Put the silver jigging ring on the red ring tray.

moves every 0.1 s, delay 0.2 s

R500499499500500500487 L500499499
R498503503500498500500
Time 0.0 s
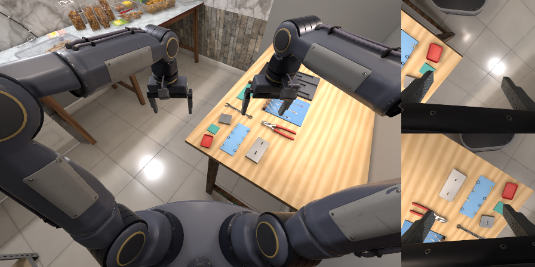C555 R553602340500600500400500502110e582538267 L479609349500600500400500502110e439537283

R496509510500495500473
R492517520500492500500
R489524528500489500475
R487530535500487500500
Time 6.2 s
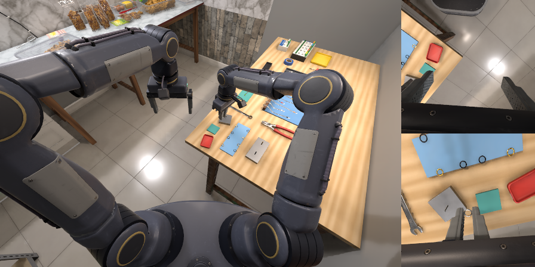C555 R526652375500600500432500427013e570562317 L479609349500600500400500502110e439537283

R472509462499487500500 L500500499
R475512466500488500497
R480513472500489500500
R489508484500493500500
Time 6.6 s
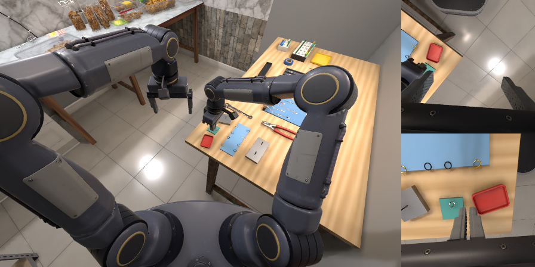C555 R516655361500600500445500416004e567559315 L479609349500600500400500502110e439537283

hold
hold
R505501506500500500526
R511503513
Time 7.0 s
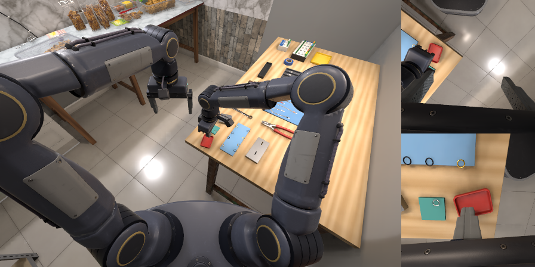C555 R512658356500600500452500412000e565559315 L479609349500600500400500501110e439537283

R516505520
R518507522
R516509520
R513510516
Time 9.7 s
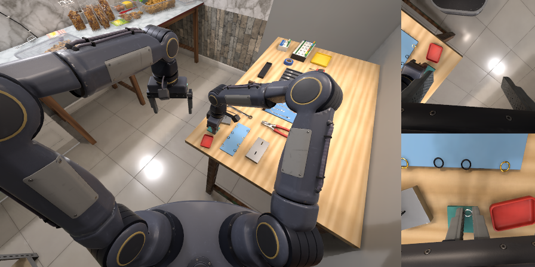C555 R522667369500600500452500412013e568566321 L479609349500600500400500502110e439537283

R488485481
R485490477
R484496475
R484500477
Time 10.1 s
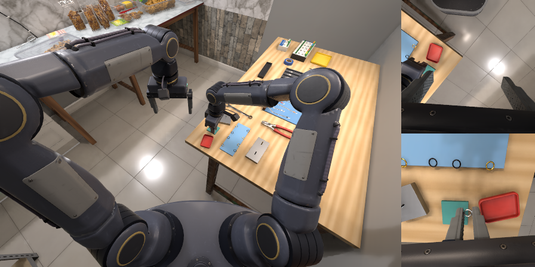C555 R518660363500600500452500412013e567561316 L479609349500600500400500502110e439537283

R488504482
R492504487
R496502494
hold
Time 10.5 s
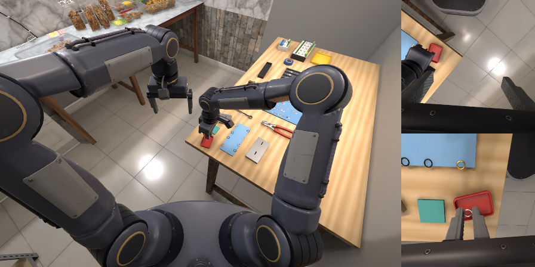C555 R512660355500600500452501412013e564559315 L479609349500600500400500501110e439537283

R500500499
hold
R500500499
R500505499
R500510499
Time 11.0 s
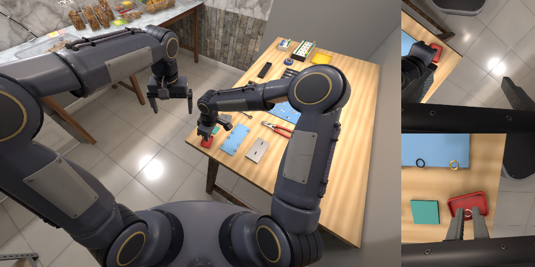C555 R511661354500600500452500412013e563559315 L479609349500600500400500501110e439537283

R500512499
R500510499
R500508499
R501506499
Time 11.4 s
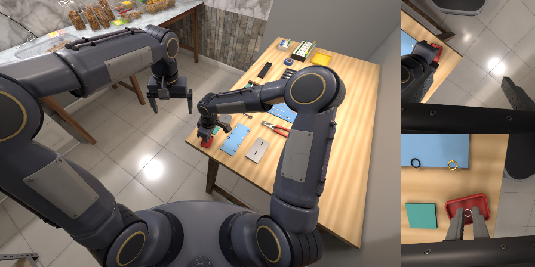C555 R511665354500600500452500412013e563560317 L479609349500600500400500501110e439537283

hold
hold
hold
R500499499500500500510
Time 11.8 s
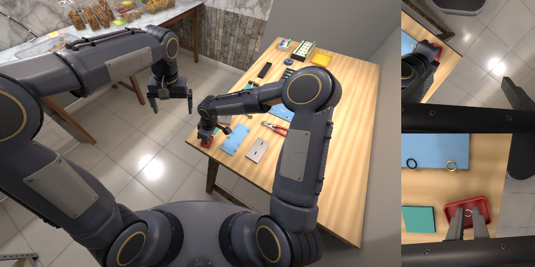C555 R511667354500600500452500412013e562561318 L479609349500600500400500501110e439537283

R500499499500500500509
hold
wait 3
R500495499
R500486499
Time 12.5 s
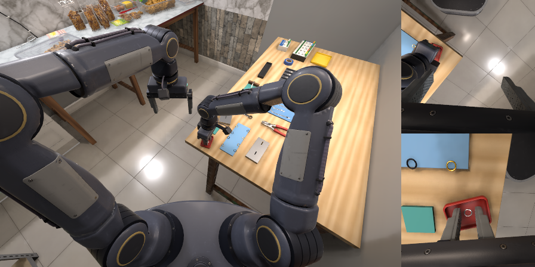C555 R511667354500600500452500412022e562561318 L479609349500600500400500501110e439537283

R502473500e508492491
R505461500e512487486
R511456501500500500518e514484482
R518455502e517484479
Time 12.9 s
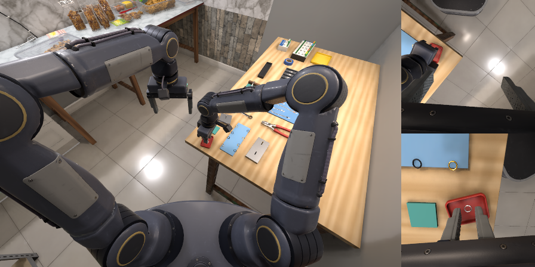C555 R512661354500600500452500412022e564559315 L479609349500600500400500501110e439537283

R521463502500500500538
R519472502
R512484501
R506493500
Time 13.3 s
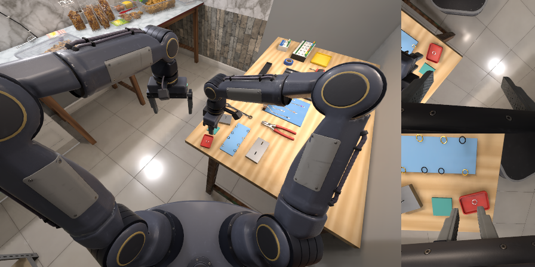C555 R518644355500600501452500412036e571552307 L479609349500600500400500501110e439537283

hold
hold
hold
hold
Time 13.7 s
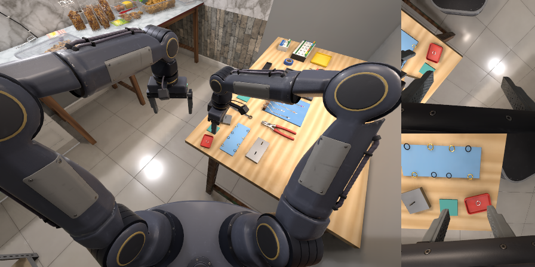C555 R521640355500600500452500412060e573551304 L479609349500600500400500501110e439537283

hold
hold
hold
hold
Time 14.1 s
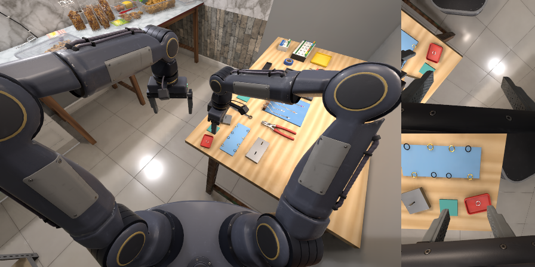C555 R521640355500600500452500412060e573551304 L479609349500600500400500502110e439537283

hold
hold
hold
hold
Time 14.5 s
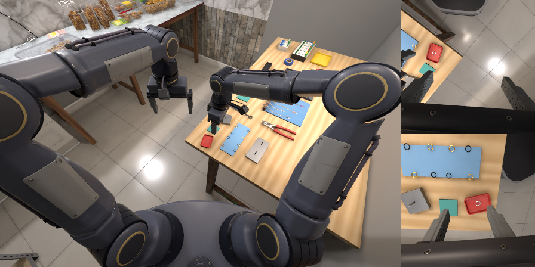C555 R521640355500600500452500412060e573551304 L479609349500600500400500502110e439537283

done
